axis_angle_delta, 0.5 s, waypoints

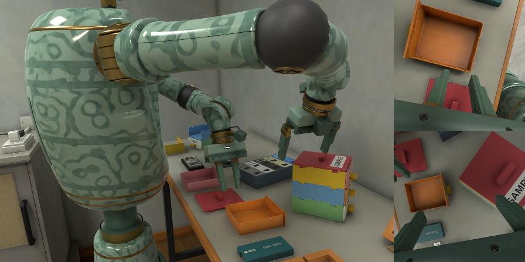R 441 -258 200, 3 35 -94, 100 -8 1, 110. L 297 -134 85, 0 -32 -95, -100 4 -1, 32. Base. Camera -37 -846 454, 31 91 -25, 94 -34 -6

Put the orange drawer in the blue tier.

right position: 0.0 0.1 0.0; rotation: -0.96 0.28 0.06 0.1
left position: 0.0 0.1 0.0; rotation: -0.98 0.20 0.00 0.1
base: -1.7 -3.6 -2.2
